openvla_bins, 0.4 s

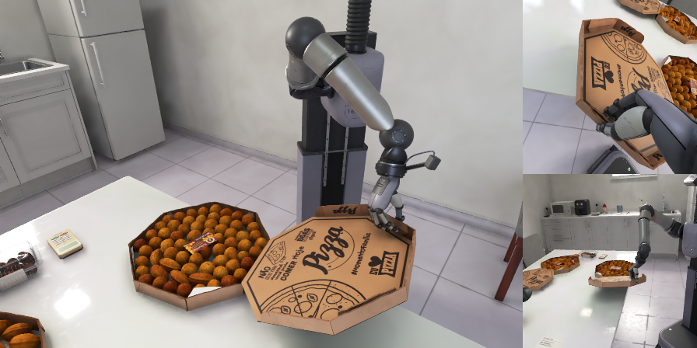R 302 116 772, 50 81 31, -82 56 -14, 3, tips 12 31 105, 18 46 105, 3 47 105, -10 47 102. Camera 642, -4 -87 -49

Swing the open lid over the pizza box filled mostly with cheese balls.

88 65 112 130 131 75 0 128 128 128 128 128 128 128 128 128 128 128 128
